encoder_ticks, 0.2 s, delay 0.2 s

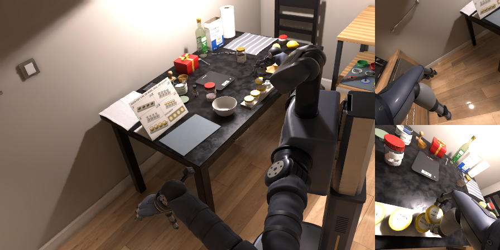R joints -12 57 48 76 50 -72 -1, 364 -759 849, 1 1 -100, 79 -61 0, 47, tips 15 16 124, 24 78 125, 6 78 125, -10 43 56, -22 42 51. L joints 47 99 -31 121 93 -65 19, 430 399 1028, 0 0 -100, -99 17 0, 96, tips 15 12 123, 21 -106 124, 4 -106 125, -13 -107 122, -28 -104 102. Torso joints 619. Base. Camera -2 894 1875, 38 -69 -61, -92 -37 -15
1909,2700,2592,2915,2613,1228,2039,47,15,16,124,24,78,125,6,78,125,-10,43,56,-22,42,51,2585,3177,1695,3430,3106,1306,2259,96,15,12,123,21,-106,124,4,-106,125,-13,-107,122,-28,-104,102,619,0,0,2048

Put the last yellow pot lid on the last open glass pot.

1913,2710,2616,2793,2630,1280,1942,32,17,46,117,22,60,122,6,62,121,-10,43,56,-21,41,51,2585,3177,1694,3429,3106,1306,2259,96,15,12,123,21,-106,124,4,-106,125,-13,-107,122,-28,-104,102,619,0,0,2048
